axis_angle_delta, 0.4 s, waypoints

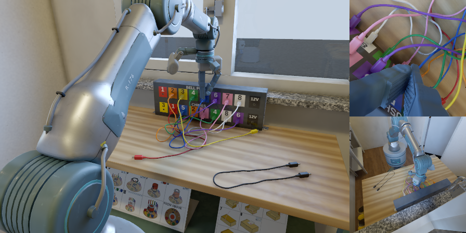R 707 208 141, 3 2 -100, -73 69 -1, 0. Base. Camera -60 -317 460, 68 61 -40, 66 -75 -3

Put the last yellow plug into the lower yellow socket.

position: 1.6 -7.9 0.0; rotation: -0.17 -0.26 0.95 29.8; gripper: 0.0
base: 0.0 0.1 0.0
